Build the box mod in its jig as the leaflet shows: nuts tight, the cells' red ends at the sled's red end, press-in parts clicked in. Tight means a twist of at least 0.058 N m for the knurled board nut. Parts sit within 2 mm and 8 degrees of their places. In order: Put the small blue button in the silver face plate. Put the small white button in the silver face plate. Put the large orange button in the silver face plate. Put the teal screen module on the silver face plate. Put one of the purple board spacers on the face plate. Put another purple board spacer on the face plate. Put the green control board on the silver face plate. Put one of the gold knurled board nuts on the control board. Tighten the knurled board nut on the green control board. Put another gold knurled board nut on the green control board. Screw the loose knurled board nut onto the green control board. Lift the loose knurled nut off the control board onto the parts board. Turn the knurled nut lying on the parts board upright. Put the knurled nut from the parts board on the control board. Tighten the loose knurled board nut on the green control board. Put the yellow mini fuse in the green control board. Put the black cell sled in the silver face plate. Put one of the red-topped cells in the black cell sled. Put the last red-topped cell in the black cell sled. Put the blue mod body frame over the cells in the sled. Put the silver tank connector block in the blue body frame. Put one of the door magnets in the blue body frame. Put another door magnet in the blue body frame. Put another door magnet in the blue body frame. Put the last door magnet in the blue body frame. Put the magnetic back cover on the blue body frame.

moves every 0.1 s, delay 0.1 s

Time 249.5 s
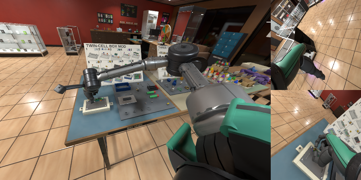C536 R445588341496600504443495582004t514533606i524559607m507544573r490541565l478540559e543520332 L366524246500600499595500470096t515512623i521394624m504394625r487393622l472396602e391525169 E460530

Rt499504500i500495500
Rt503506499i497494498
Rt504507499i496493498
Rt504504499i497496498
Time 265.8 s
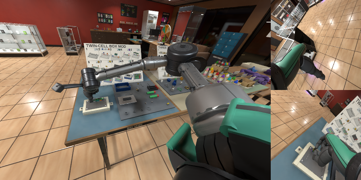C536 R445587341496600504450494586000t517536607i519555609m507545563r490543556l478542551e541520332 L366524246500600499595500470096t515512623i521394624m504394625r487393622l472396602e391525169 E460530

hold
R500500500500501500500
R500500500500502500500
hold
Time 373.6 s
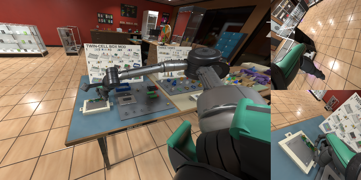C536 R460588347496600504438495578002t511535606i526558608m507545572r491541565l479540559e562521330 L366524246500600499595500470096t515512623i521394624m504394625r487393622l472396602e391525169 E460530

Rt502505499i497493498
Rt504507499i495492498
Rt505505499
Ri497497498
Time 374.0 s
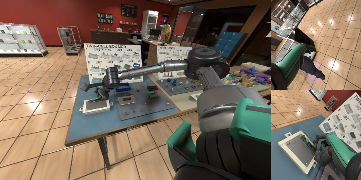C536 R460588347496600504438494578000t510538606i525553608m507545572r491541565l479540559e561521330 L365524246500600499595500470096t515512623i521394624m504394625r487393622l472396602e391525169 E460530

Rt505503498
Rt505503498i497497497
Rt505503497i497496497
Rt506503497i497496497
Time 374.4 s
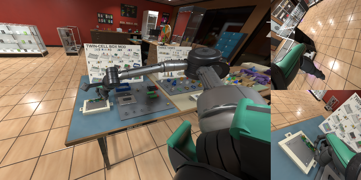C536 R460588347496600503438495578000t512537606i523555608m507545572r491541565l479540559e561521330 L366524246500600499595500470096t515512623i521394624m504394625r487393622l472396602e391525169 E460530

Ri497496498
Rt505504498
Rt504505498
Rt502500500i500501500
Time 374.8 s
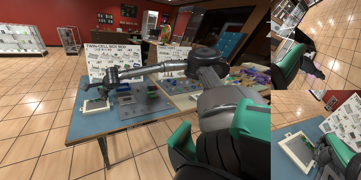C536 R460588347496600503438495578000t517536606i519555608m507545572r491541565l479540559e562521330 L366524246500600499595500470096t515512623i521394624m504394625r487393622l472396602e391525169 E460530

Rt502498499i500504499
Rt501497499i499505499
Rt498498500i501503500
Rt494499500i505501500
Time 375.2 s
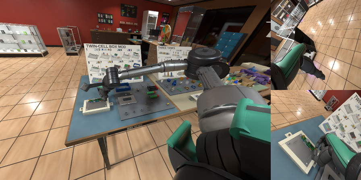C536 R460588347496600503438495578002t519534605i518559607m507545572r491541565l479540559e561521330 L365524246500600499595500470096t515512623i521394624m504394625r487393622l472396602e391525169 E460530

Rt491501500i508498500
Rt491502500i507496500
Rt496503500i504495500
Rt501505500i499494499
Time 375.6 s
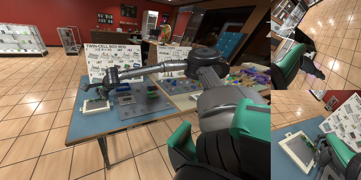C536 R460588347496600503438495578001t509535605i527557608m507545572r491541565l479540559e561521330 L366524246500600499595500470096t515512623i521394624m504394625r487393622l472396602e391525169 E460530

R500500500t504506499i496494498
Rt505505499i496495498
hold
Rt505503499
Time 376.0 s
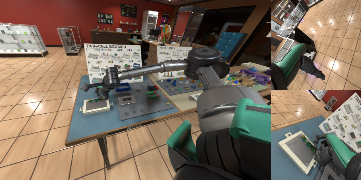C536 R460588347495600504438494578000t510538605i525554608m507545572r491541565l479540559e561521330 L366524246500600499595500470096t515512623i521394624m504394625r487393622l472396602e391525169 E460530

Ri497496498
Rt505503498
Rt505503498i496496498
Rt506504497
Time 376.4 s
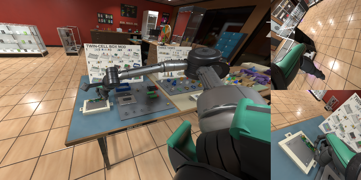C536 R460588347495600504438494578000t513537606i523555608m507545572r491541565l479540559e561521330 L365524246500600499595500470096t515512623i521394624m504394625r487393622l472396602e391525169 E460530

hold
Ri499496498
Rt503500500i499500500
Rt503499500i499503500
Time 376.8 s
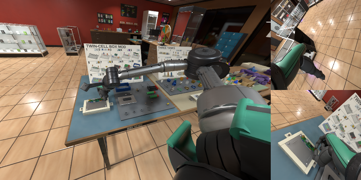C536 R460588347495600504438494578000t516536606i519555608m507545572r491541565l479540559e561521330 L366524246500600499595500470096t515512623i521394624m504394625r487393622l472396602e391525169 E460530

Rt502498499i499505499
Rt500498500i500504500
Rt496498500i504502500
Rt492500500i507499500
